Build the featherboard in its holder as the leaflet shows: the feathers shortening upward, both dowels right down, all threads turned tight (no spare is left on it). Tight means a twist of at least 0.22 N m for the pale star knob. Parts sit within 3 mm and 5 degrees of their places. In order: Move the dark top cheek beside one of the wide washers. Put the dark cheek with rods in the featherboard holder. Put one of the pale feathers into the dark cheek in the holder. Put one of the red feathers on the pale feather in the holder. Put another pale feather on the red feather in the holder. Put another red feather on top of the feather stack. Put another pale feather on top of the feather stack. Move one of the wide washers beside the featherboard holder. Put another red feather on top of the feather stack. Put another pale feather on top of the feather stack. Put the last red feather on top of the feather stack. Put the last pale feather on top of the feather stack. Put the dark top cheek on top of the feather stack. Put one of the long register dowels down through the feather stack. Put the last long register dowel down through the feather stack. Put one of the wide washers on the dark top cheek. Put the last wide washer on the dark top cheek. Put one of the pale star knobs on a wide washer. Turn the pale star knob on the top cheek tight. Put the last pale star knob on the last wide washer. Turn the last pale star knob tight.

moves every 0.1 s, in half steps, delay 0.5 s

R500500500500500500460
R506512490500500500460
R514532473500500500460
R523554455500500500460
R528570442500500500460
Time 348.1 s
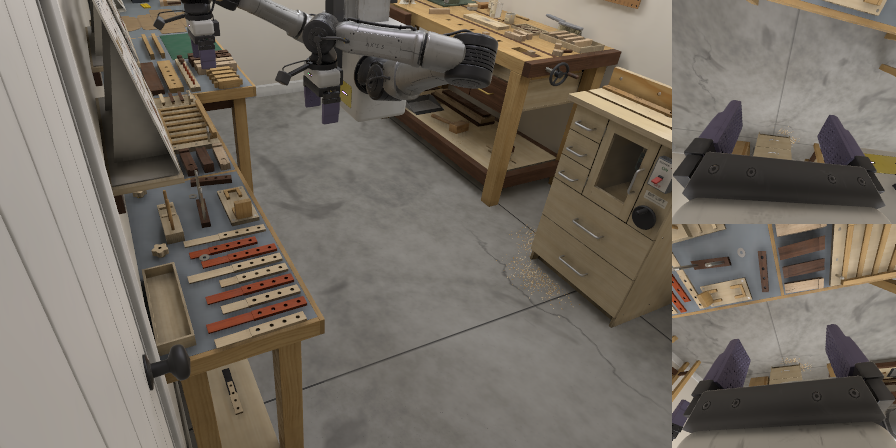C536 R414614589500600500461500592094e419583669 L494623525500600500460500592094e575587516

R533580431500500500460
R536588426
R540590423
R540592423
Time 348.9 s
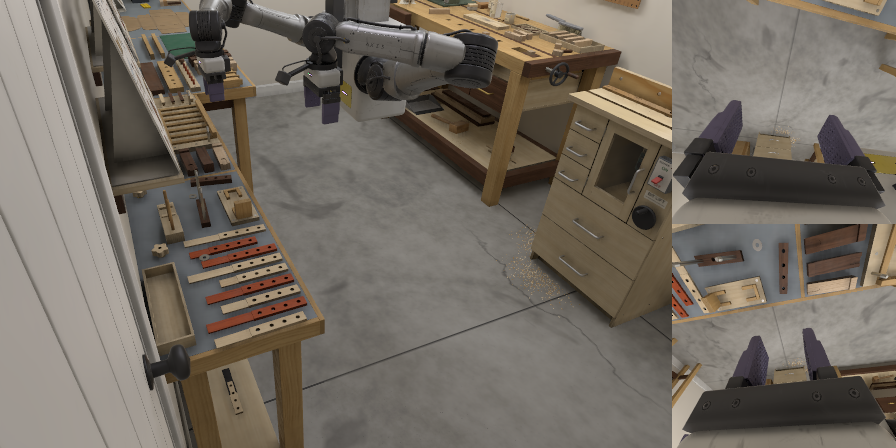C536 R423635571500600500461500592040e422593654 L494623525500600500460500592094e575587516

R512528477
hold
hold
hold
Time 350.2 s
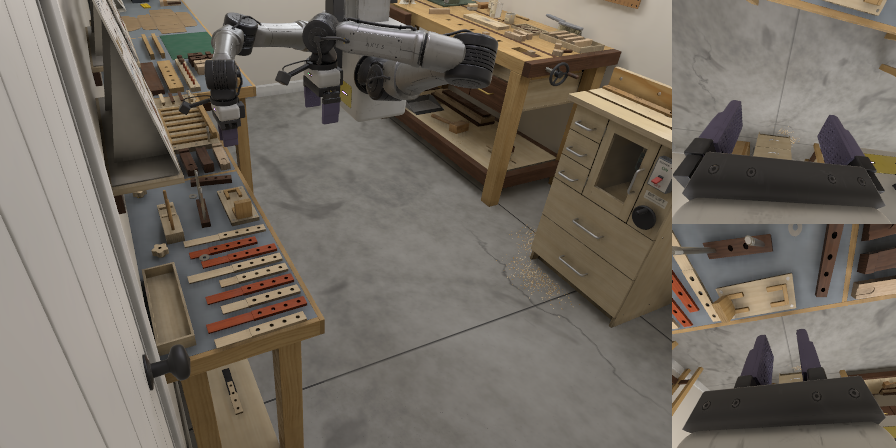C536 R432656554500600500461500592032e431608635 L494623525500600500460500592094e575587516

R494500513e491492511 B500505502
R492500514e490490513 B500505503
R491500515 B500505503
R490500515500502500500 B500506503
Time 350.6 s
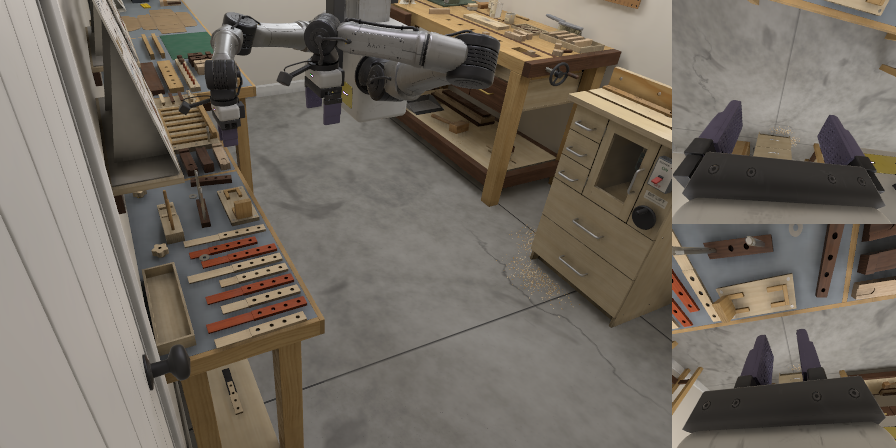C536 R432656553500600500460500592032e431607635 L495623524500600500460500592094e575587515

R491500518 B500507503
R491498518500502500500 B500508504
R487500520 B500508505
R487500520500502500500 B501508505
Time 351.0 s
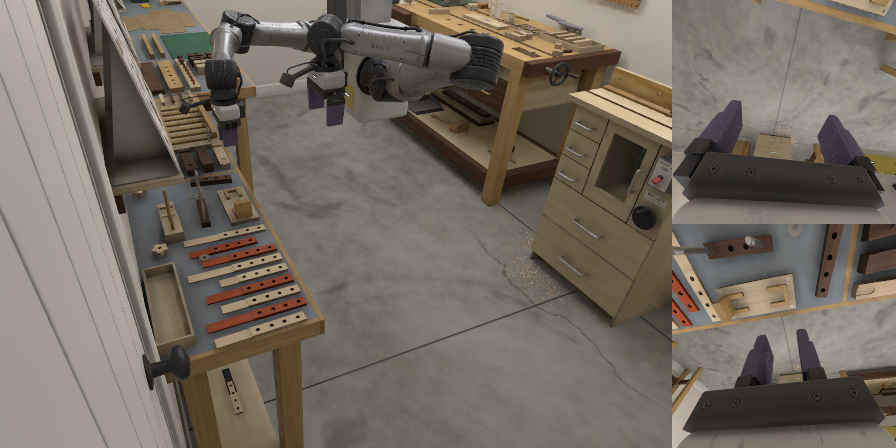C536 R432656554500600500460500592032e430606635 L497623522500600500459500591094e577587514

R487500525 B501509504
R486498525500502500500 B500510504
R485500526 B500510505
R487502527500502500500 B500510506
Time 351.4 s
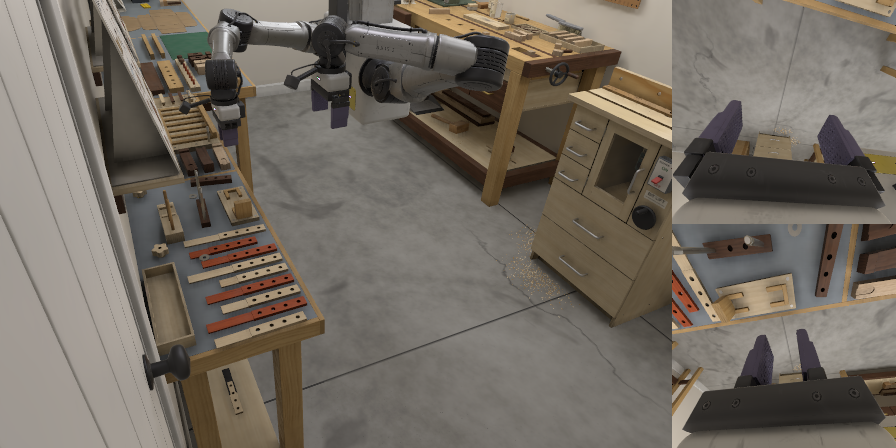C536 R432656554500600500461500592032e428605635 L499623520500600500459500591094e579587511

R481500528 B500511506
R484498531500504500500 B501512506
R485500529 B501512506
R481498531 B501512506
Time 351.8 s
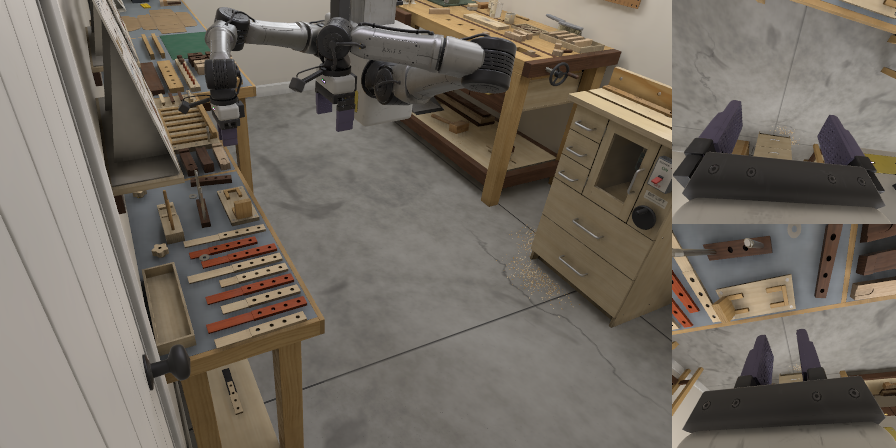C536 R432656554500600500461500592032e426604635 L502623515500600500457500590094e582587509

R483500535501502498500 B501512506
R482500536501504498500 B501513507
R480500535 B500514507
R482500536500502500500 B501514507
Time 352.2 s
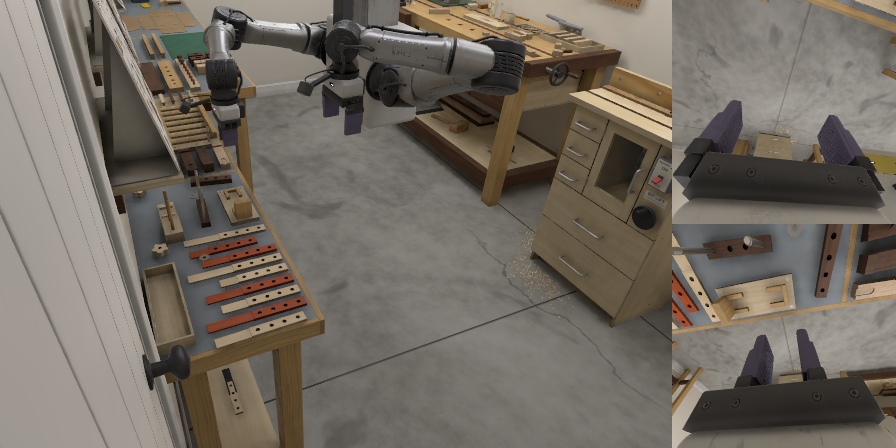C536 R432656554500600500461500592032e424603635 L506623511500600500456500590094e586587505

R483502537500502500500 B501514507
R479500539500504500500e484490536 B501515508
R479500542500504500500 B501515508
R482500541500504500500 B502516508
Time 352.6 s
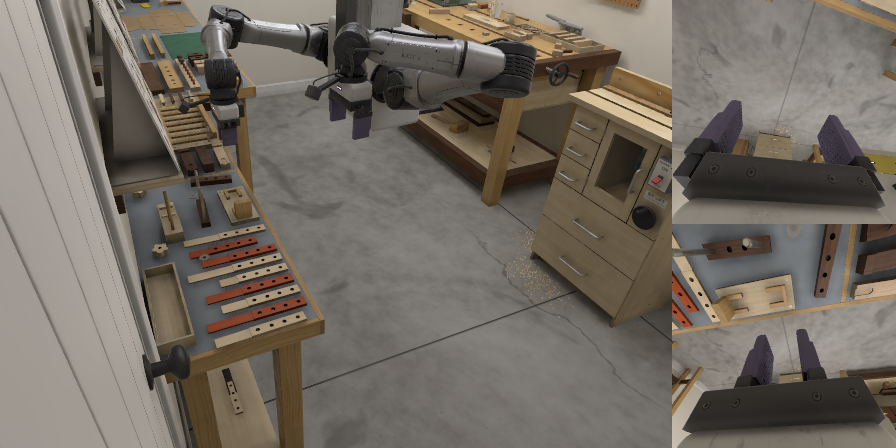C536 R432656554500600500461500592032e422603635 L510623506500600500454500589094e591587502

R479500542 B502516508
R479500542502504501500 B502516508
R480500543 B502516509
R479500544500504500500 B502517509
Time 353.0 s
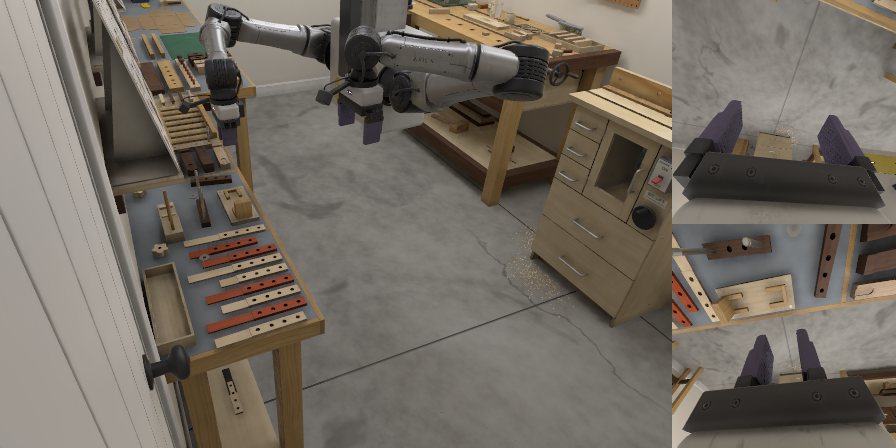C536 R432656554500600500461500592032e420602635 L516623500500600500452500588094e596587498

R477500546 B502517509
R478500547501504498500 B502517508
R480500548 B502517509
R479500548500504500500e489492548 B502518509
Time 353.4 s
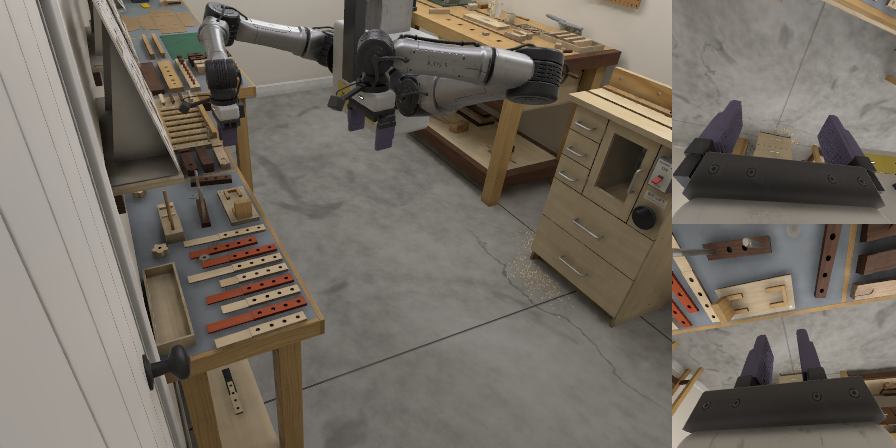C536 R432656554500600500461500592032e419601635 L520623494500600500450500587094e601587493

R479500547500504500500 B503518509
R479500547500504500500 B503518509
R477498549500504500500 B503518509
R480500551500504500500 B503518510
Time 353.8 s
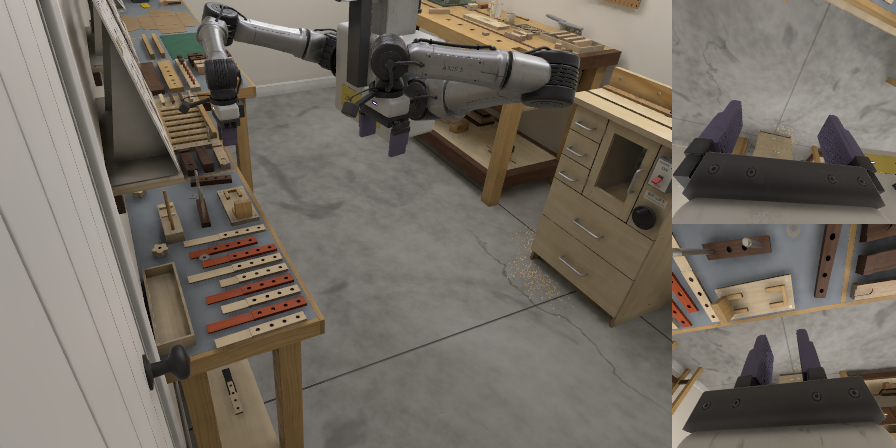C536 R431656555500600500461500592032e418601635 L527623486500600500448500585094e607587488

R479500551 B503518510
R479500551501504501500 B503518510
R479500551 B504518509
R480500549501504499500 B504519509
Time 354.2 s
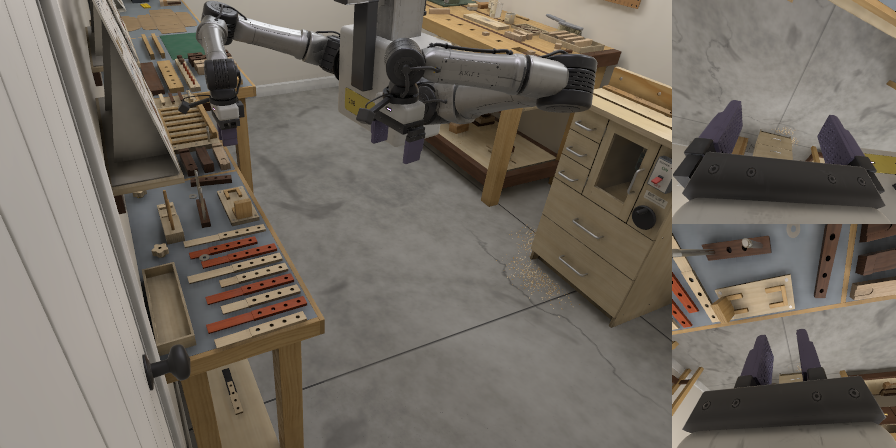C536 R431656554500600500461500592032e418600635 L532623480500600500446500584094e614587483

R478500550501504499500e497498554 B504519509
R482500552500504500500 B504519510
R480500553500504500500 B504518510
R480500553500504500500 B504518510
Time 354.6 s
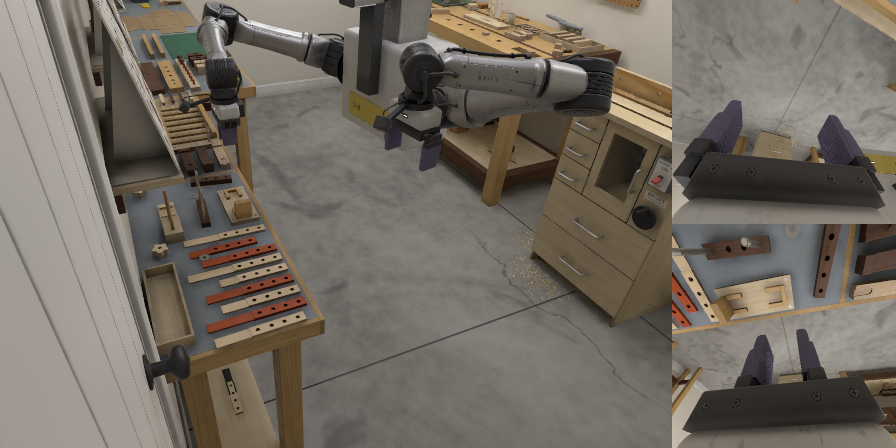C536 R432656555499600500460500592032e418600635 L540623472500600500443500582094e620587478

R481500551500504500500 B504518509
R481500551500504500500 B504518509
R482500552500504500500 B505518509
R481500552500504500500 B505518510
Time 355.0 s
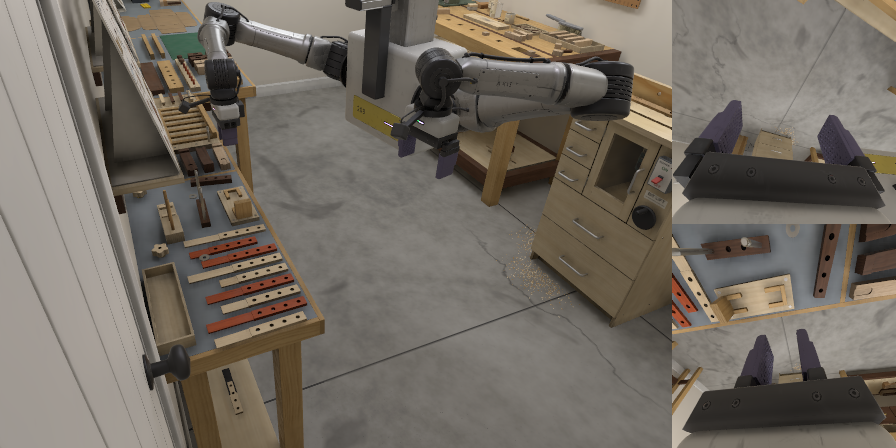C536 R432656555500600500460500592032e419601635 L546623465500600500441500581094e626587473

R482500551500504500500e508502551 B505518510
R482500551501504499500 B505518510
R483500549503504500500 B505518509
R481500550501504501500 B504518509
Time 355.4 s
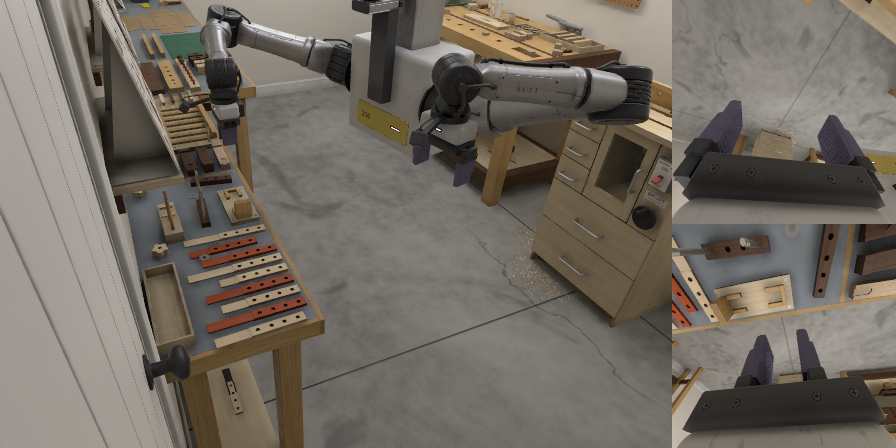C536 R431656555500600500461500592032e420602636 L553623457500600500439500579094e633587468

R484500550500504500500 B505517509
R486500550500504500500 B505517509
R483498547500504500500 B505517509
R486500547 B505516509
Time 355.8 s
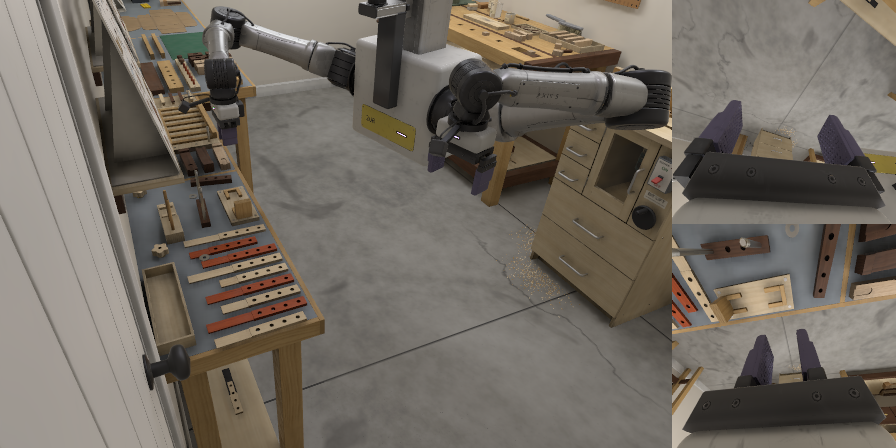C536 R431656555500600500461500592032e423604636 L560623450500600500437500578094e639587463

R486502547500504500500 B506516509
R484500548e515508548 B505516508
R485500547500504500500 B505516508
R489500546 B505515508
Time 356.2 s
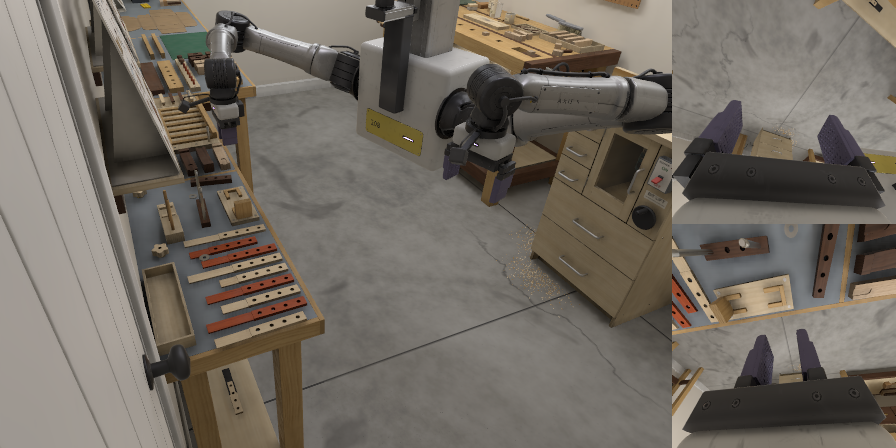C536 R431656555500600500461500592032e426606637 L565623444500600500435500576094e645587459

R487500544502504499500 B505515508
R486498543 B505515508
R489500543500504500500 B505514508
R489502540 B505514508
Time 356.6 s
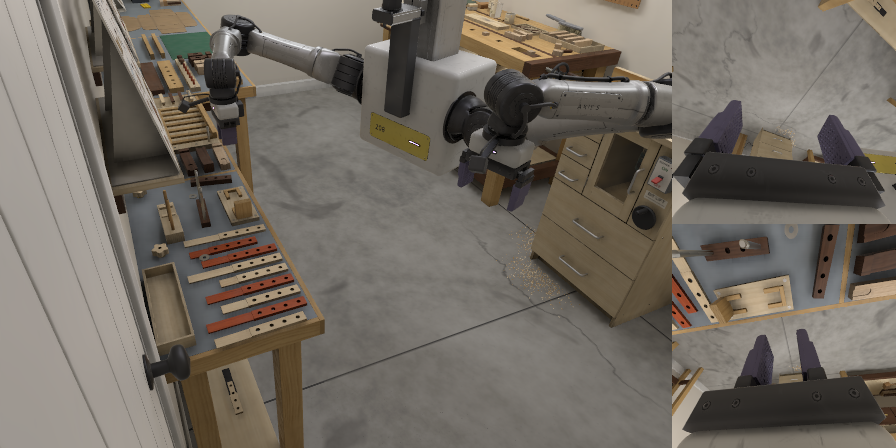C536 R431656555500600500461500592032e430609637 L571623438500600500433500574094e651587454

R488500543501502502500 B505513507
R488500540501502502500 B505513507
R488500537500504500500 B505513507
R491500537 B505512507
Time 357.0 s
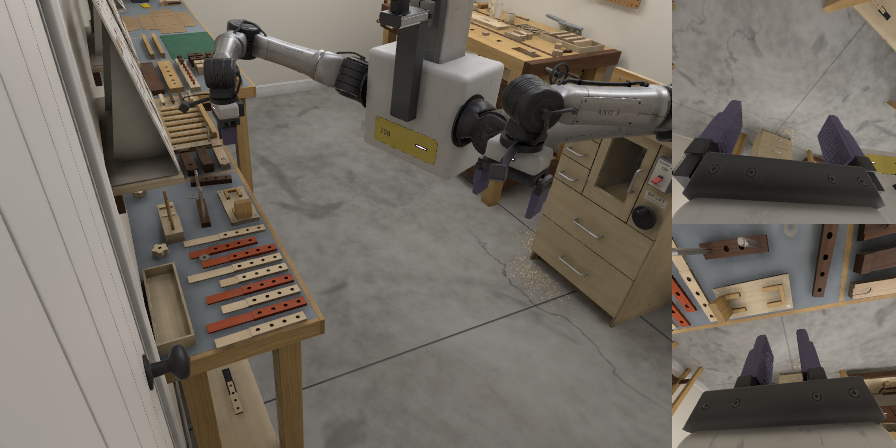C536 R431656555500600500461500592032e434612637 L577623432500600500431500573094e656587450

R491500537500502500500 B505512506
R489500536500502500500 B504511506
R491500534502504499500 B504511506
R494500532 B505510506
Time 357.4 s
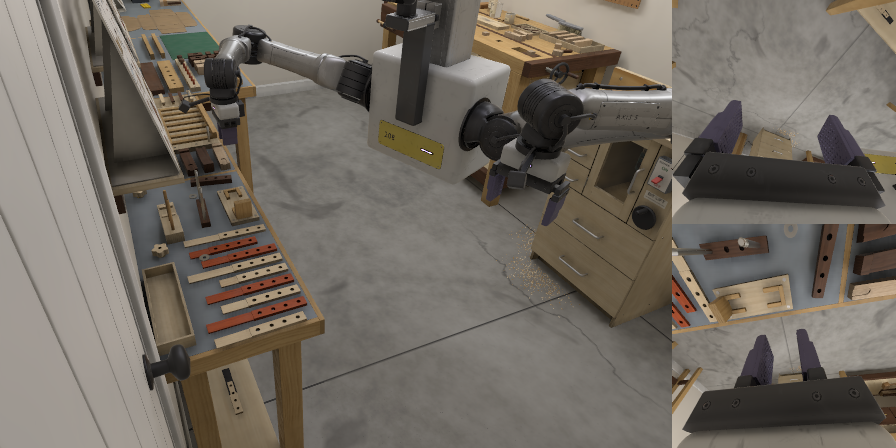C536 R431656555500600500460500592032e438616637 L582623426500600500430500571094e660587447

R493500530 B505510506
R491500529500502500500 B504510506
R494500529 B503509505
R495500528500502500500 B504509504
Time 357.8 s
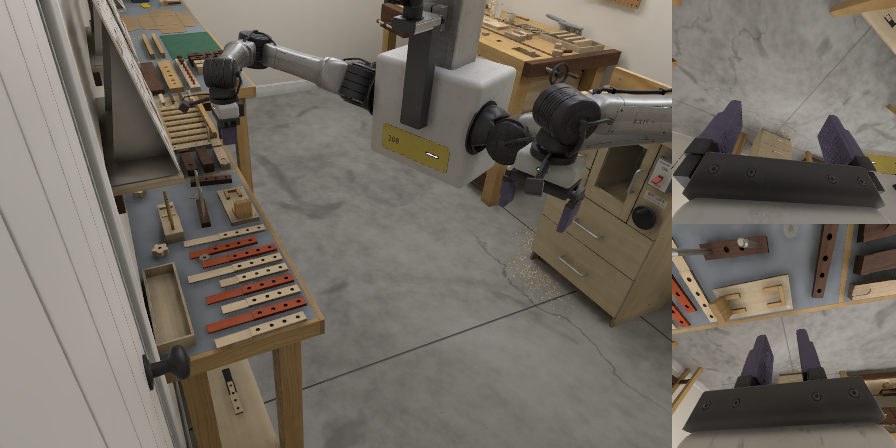C536 R431656556500600500460500592032e442619636 L587623422500600500429500570094e664587444

R493500525501502502500 B504508504
R492500523 B503508505
R496500522500502500500 B503507505
R497500524 B503506504
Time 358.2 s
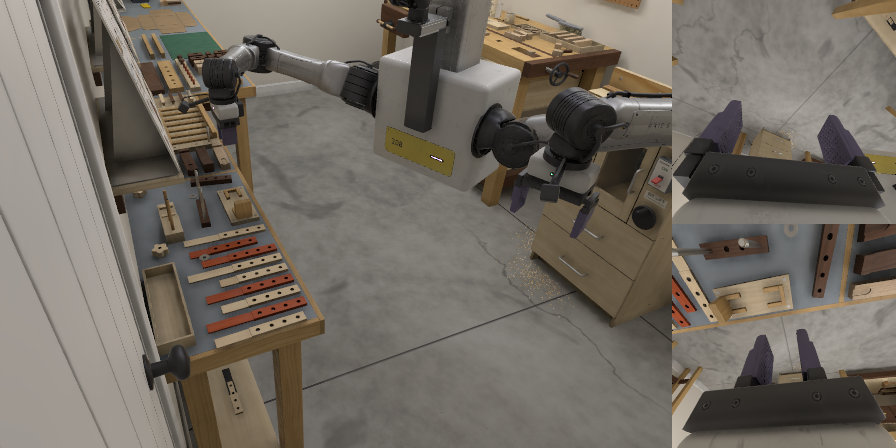C536 R431656555500600500460500592032e445622635 L590623418500600500428500569094e668587441

R494500519 B503506503
R494500516500502500500 B502506503
R497502517 B502505503
R498500516 B502504503
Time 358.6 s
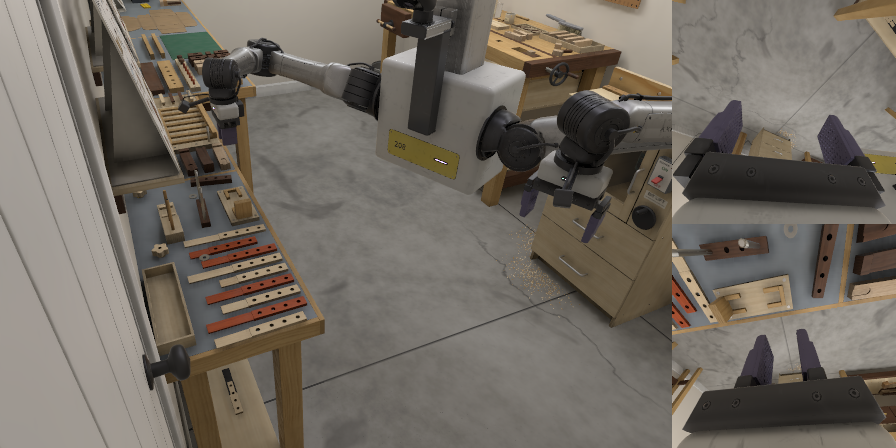C536 R431656555500600500460500592032e449625634 L594623415500600500427500568094e671587439

R495498513 B502504502
R495498511 B502504502
R499502510 B502503502
R500502507 B501503501
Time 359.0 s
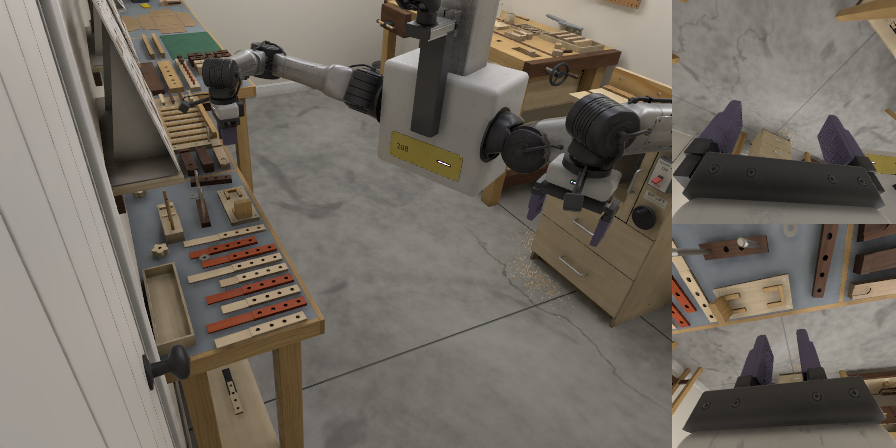C536 R431656555500600500461500592032e451627633 L596623413500600500426500567094e673587437

R497500507 B501502501
R499500506500502500500
B500501501
R499500503
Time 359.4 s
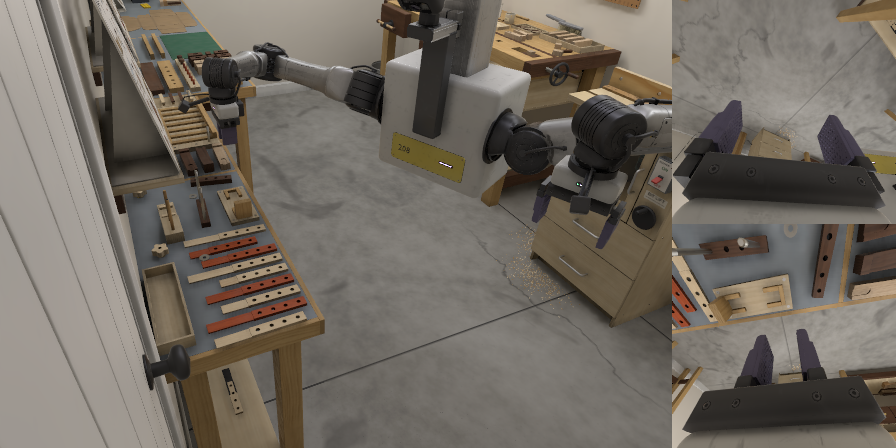C536 R431656555500600500460500592032e453628632 L597623411500600500425500567094e674587436

hold
R500500500
hold
hold
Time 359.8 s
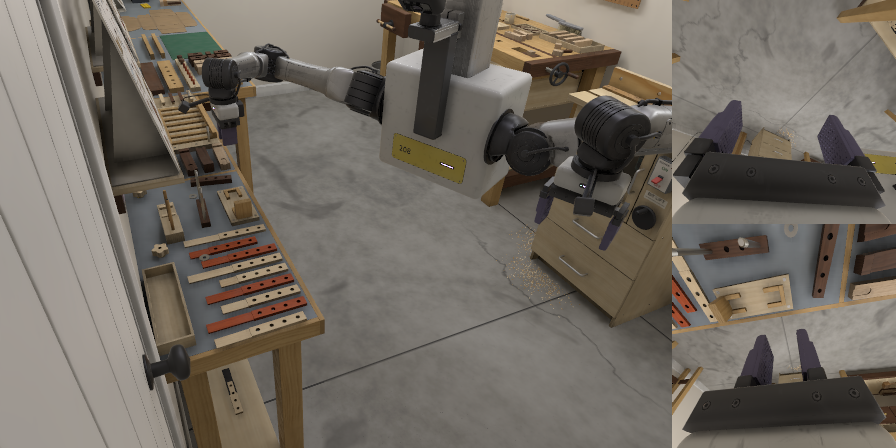C536 R431656555500600500460500592032e453628632 L598623411500600500425500566094e675587436

hold
E493498
E471492
E438483
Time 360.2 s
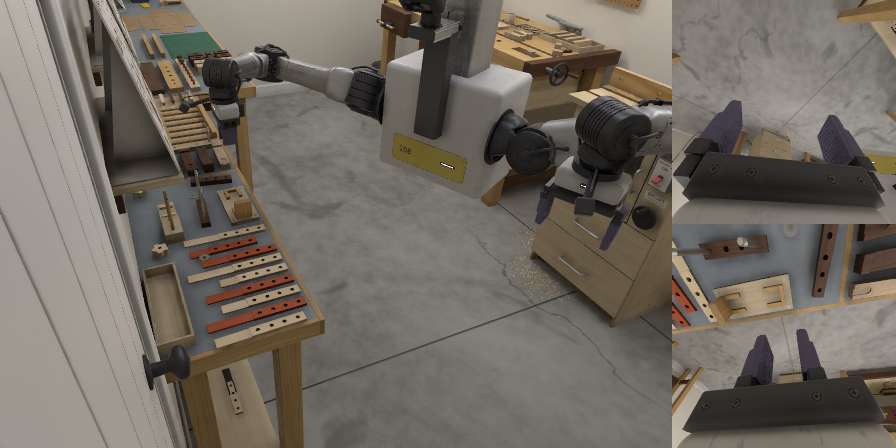C536 R431656555500600500461500592032e454629632 L598623411500600500425500566094e675587436

E406474
E388469
E391470
E414477
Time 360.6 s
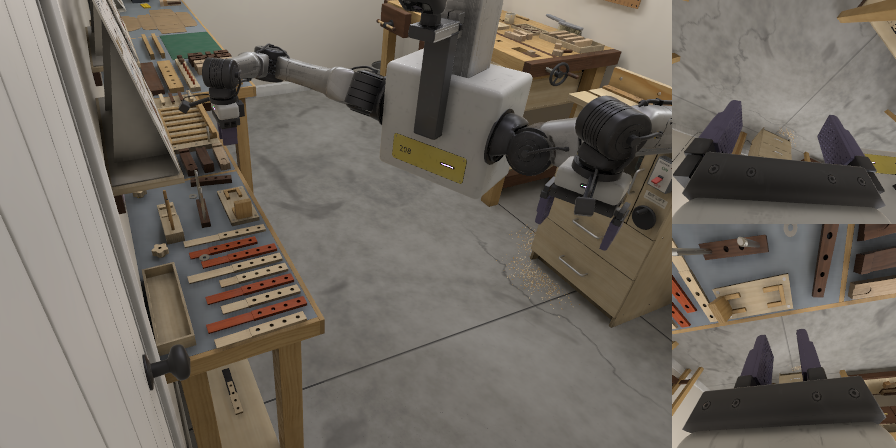C536 R431656555500600500461500592032e454629632 L598623411500600500425500566094e675587436

hold
hold
hold
hold
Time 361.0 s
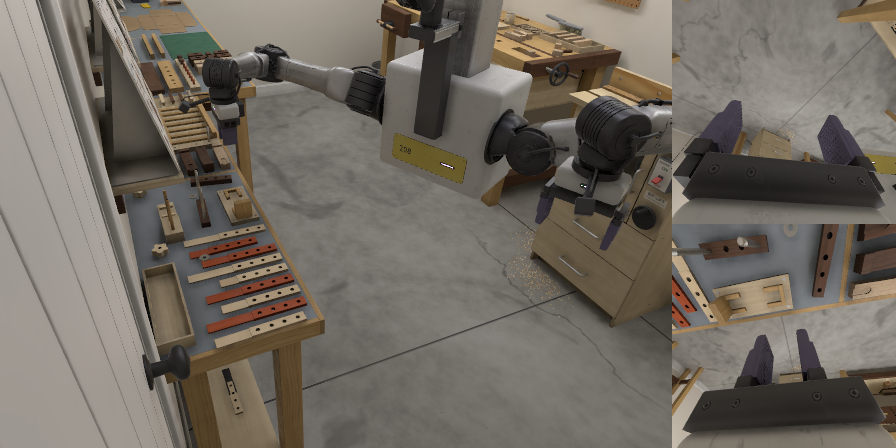C536 R431656555500600500461500592032e454629632 L598623411500600500425500566094e675587436

hold
hold
hold
R485514511500504500504
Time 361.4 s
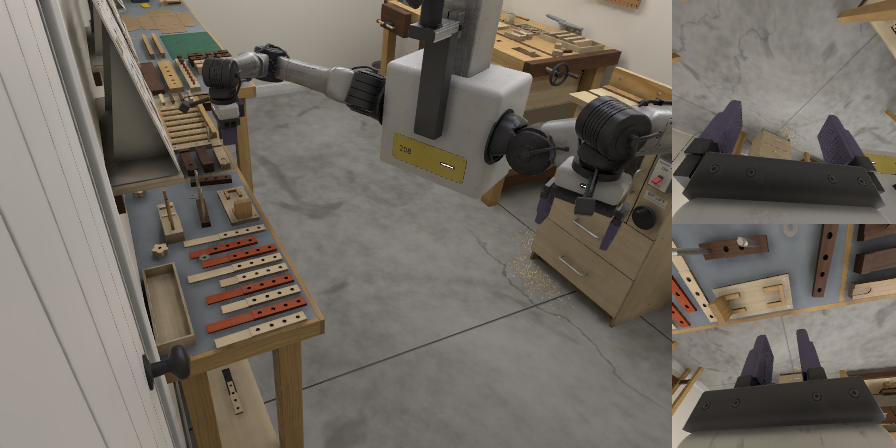C536 R431656555500600500461500592032e454629632 L598623411500600500425500566094e675587436

R469530524500508500500
R455546538500512500500
R447554544500514500500
R441566548500516500500
R441572546502516501500
R451572539501514503500
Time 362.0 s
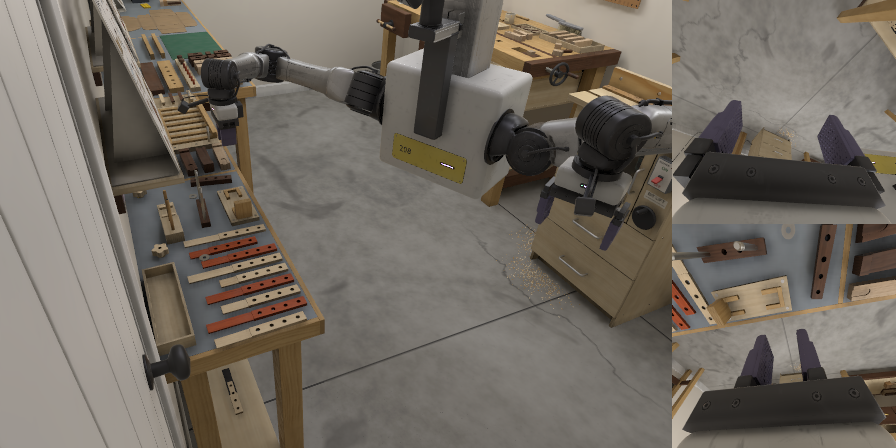C536 R430657556500600500462500592032e454629632 L598623411500600500425500566094e675587436

R464564527499510502500
R481552516500506500500
R492538505500504500500
R497520501
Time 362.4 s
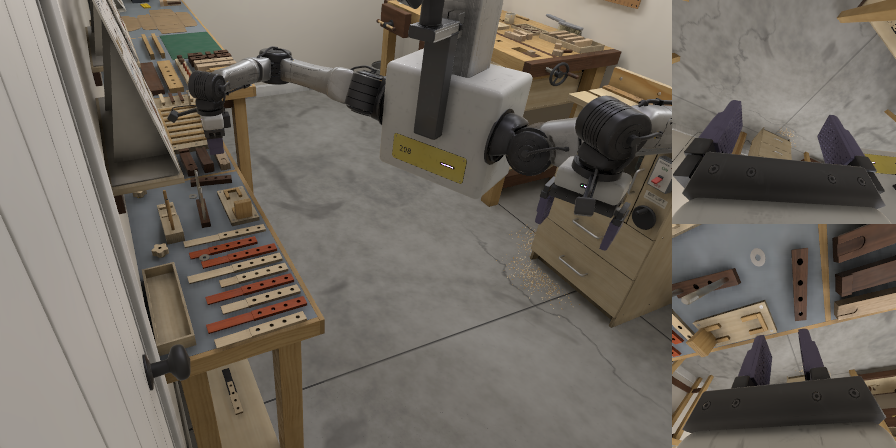C536 R420668564501600500471501596036e458632636 L598623411500600500425500566094e675587436

hold
hold
hold
hold
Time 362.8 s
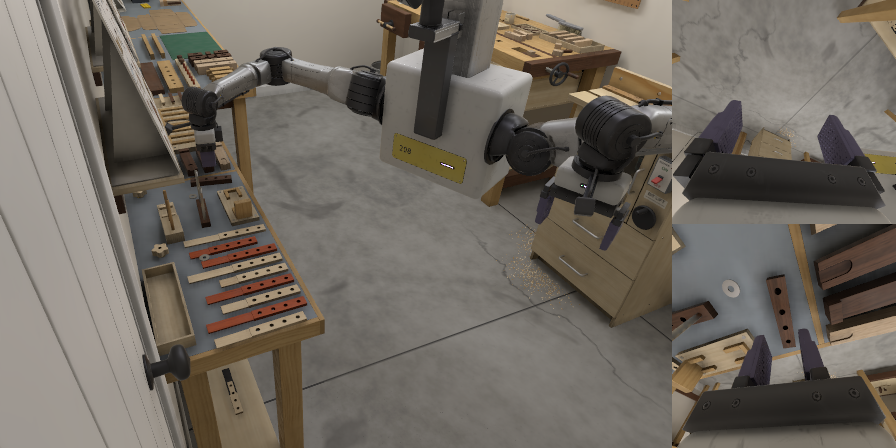C536 R412681571501600500478500598036e459632637 L598623411500600500425500566094e675587436

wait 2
R501536498e499506497
R499570497e494506493
R501576498
R500556500
R499530502
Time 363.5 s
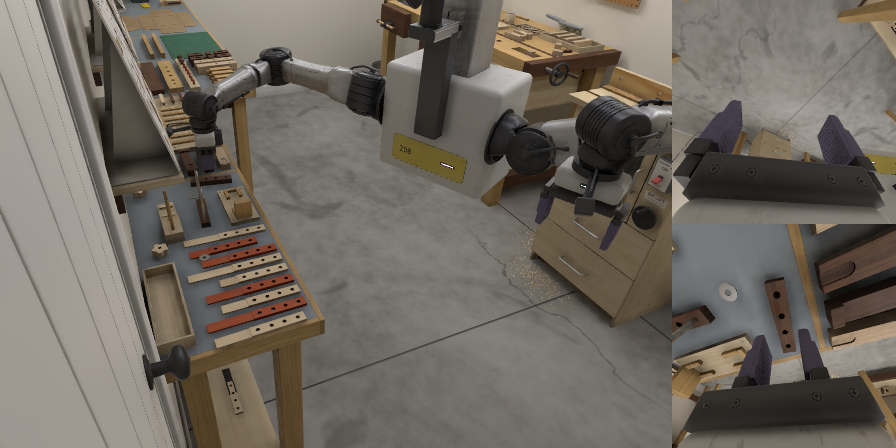C536 R412684571500600500479500598036e459632637 L598623411500600500425500566094e675587436

hold
hold
hold
R500500500500500500464
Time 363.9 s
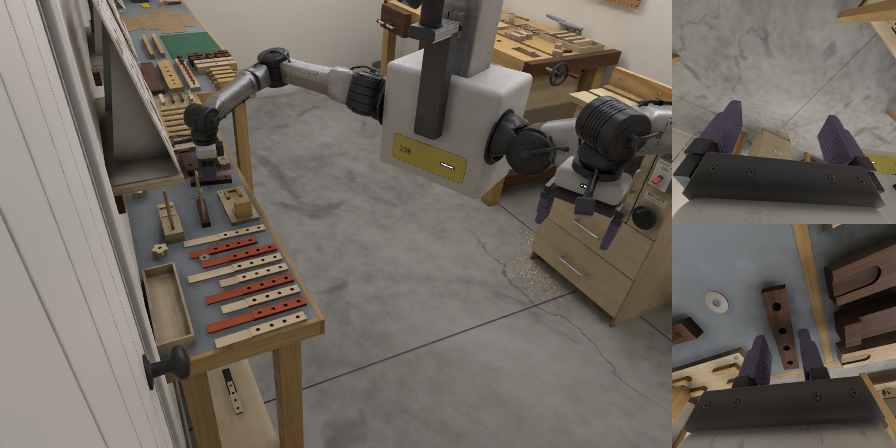C536 R412693571500600500479500598036e458633636 L598623411500600500425500566094e675587436

hold
hold
hold
hold
hold
